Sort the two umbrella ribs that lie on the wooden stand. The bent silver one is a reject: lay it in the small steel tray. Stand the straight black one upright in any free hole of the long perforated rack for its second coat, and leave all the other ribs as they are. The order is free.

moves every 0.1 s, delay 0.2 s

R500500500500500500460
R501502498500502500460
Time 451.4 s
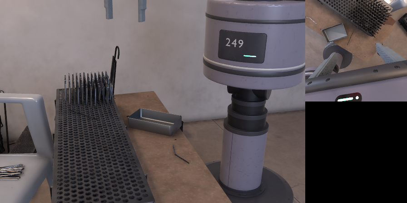C520 R478538529500600500414500550110e533412537

R503504495500504500460
R505508491500508500500
R507512486500512500460
R508515483500515500460
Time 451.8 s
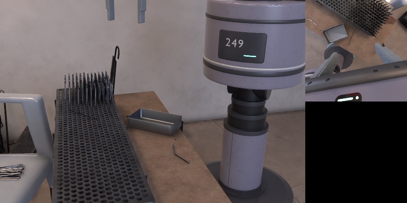C520 R479539528500600500416500554094e533412536

R510516481500516500462
R511517480499517500500
R511518479499518500500
R510518480500518500500
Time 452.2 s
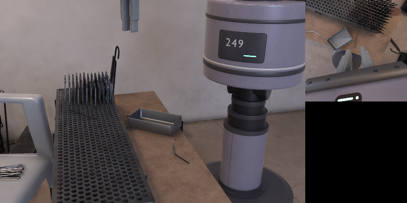C520 R483546520500600501431500573026e531414532

R510517480499517500500
R511517479499517500500
R511517480499517500500
R511518480499517500500
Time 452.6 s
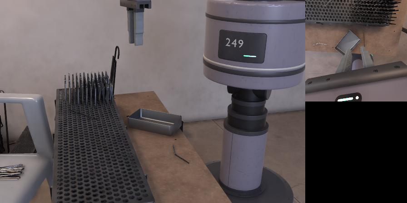C520 R488554511500600500454500589026e529418525

R510517480499518501500
R510517479500518501500
R510517479500517500500
R510518480499517500500
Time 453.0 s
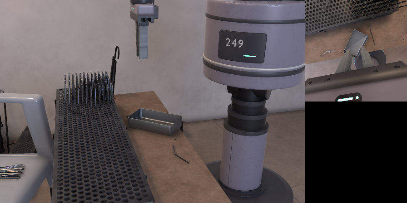C520 R493562502500600501480499598026e527422518

R511518480499518500500
R511517480499518500500
R510517480499517500500
R510517480499517500500
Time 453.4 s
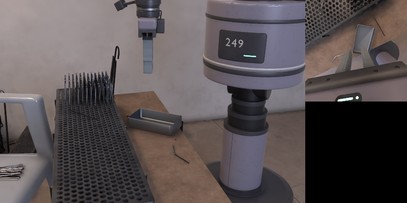C520 R497570492500600501507499600026e525428509

R511517479499518500500
R511517479499518501500
R510517480499517501500
R510518480499517500500
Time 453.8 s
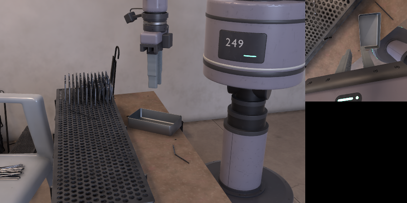C520 R502578483500600501534499594026e525434501

R510518479499518500500
R510517479499518500500
R510517480499517500500
R511517480499517500500
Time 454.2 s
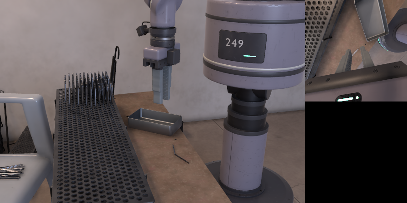C520 R507586474500600501559499581026e527442493

R511517480499518500500
R510518480499517500500
R509518481499517500500
R508518483499517500500
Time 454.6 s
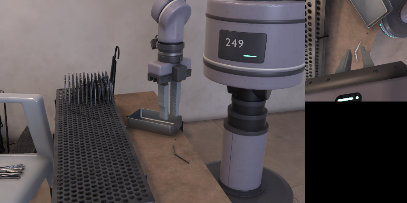C520 R512594465500600501579500562026e529449485

R508519486500516500500
R505518491500514500500
R503514495499511501500
R501508498499506501500
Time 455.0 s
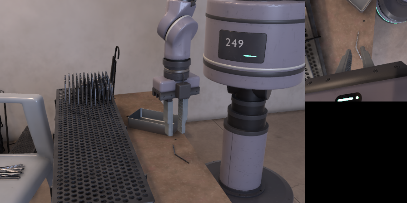C520 R515602458500600501592499540026e531458479

R500503499499502500500
hold
R500500501
hold
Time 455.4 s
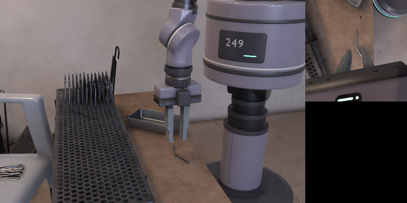C520 R516605457500600500595500532026e532462478

R500507500
R500516499500499500500
R500521499
R500519499
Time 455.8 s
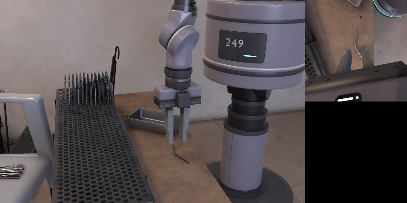C520 R516608457500600500595500533026e531463477

R500515500
R500511500
R500507500
hold
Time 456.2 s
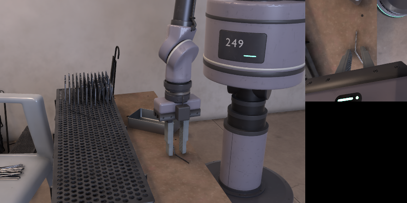C520 R516616457500600500594500533026e531471476

hold
R500500500500500500474
hold
hold
hold
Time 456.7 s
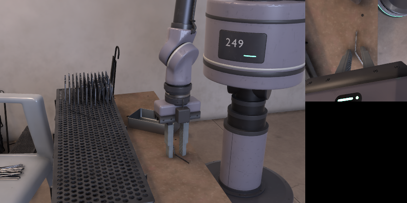C520 R516617457500600500594500533026e530472476

hold
hold
R500497500
R500486500500499500500
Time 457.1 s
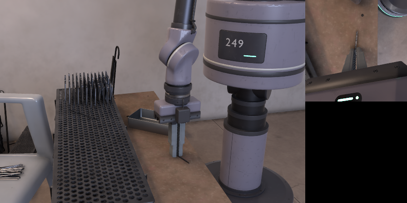C520 R516617457500600500594500533006e530472476

R499475502500497500500
R497467508501492500500
R494465516501487500500
R491475529501485499500
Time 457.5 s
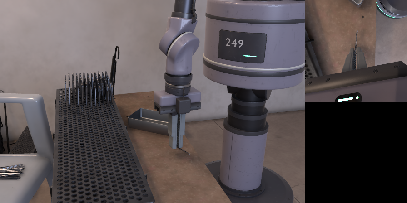C520 R515609458499600499593501537006e531466477

R487488539501486499500
R485496543501487500500
R485499544501487500500
R485500544501487500500
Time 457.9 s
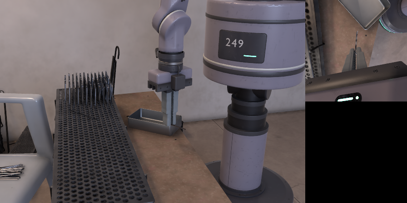C520 R511599472500600499583501556006e526454485

R485501544501488500500
R486504542501488500500
R487507538501488500500
R490511526500490500500
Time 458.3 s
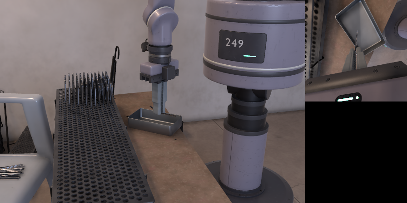C520 R504599491500600500570500571006e517453497

R494513513500493500500
R497508505500496500500
R498502501
hold
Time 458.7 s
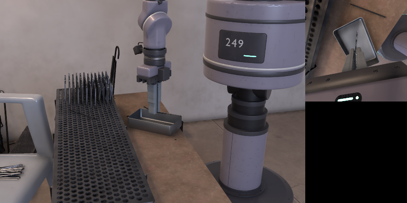C520 R501604501500600500560500580006e511456505

hold
R500511500
R500520500
R499521500
